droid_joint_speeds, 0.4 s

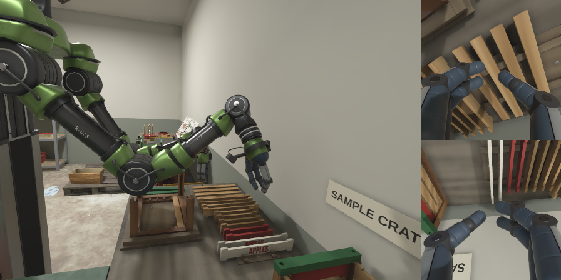R joints 5 39 91 -37 -106 -109, 700 -331 250, 29 4 -96, -3 100 4, 12, tips 0 -15 145, 12 14 146, -12 14 146. L joints -15 26 88 -35 -96 -116, 639 132 97, 3 -7 -100, 54 84 -4, 18, tips 0 18 146, 12 -17 146, -12 -17 146. Torso joints 619. Base. Camera 393 -850 490, 26 95 -18, 97 -25 6

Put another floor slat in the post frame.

[0.00, 0.00, 0.01, 0.00, 0.00, 0.00, 0.90, 0.000, 0.000, 0.000, 0.000, 0.000, 0.000, 0.000, 0.000, 0.000, 0.21, 0.48, -0.99, -0.10, 0.07, 0.65, 0.86, 0.000, 0.000, 0.000, 0.000, 0.000, 0.000, 0.000, 0.000, 0.000, 0.000, 0.000, 0.000, 0.000]
